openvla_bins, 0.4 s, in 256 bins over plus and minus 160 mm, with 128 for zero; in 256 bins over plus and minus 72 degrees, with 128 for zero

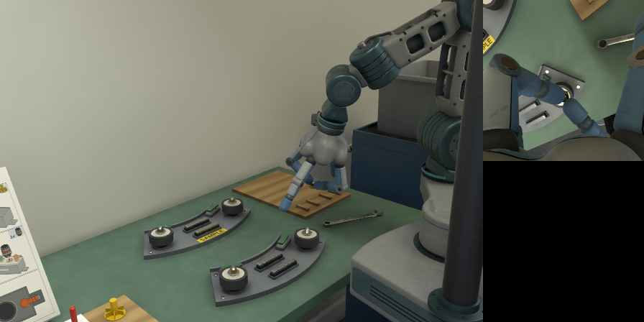R 159 67 1150, -18 85 50, 77 44 -47, 5, tips 0 -11 128, 112 0 148, 0 12 128, -112 0 148. Camera 582, -4 -94 -34

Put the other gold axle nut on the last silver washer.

119 169 109 116 106 97 2 128 128 128 128 128 128 128 128 128 128 128 128
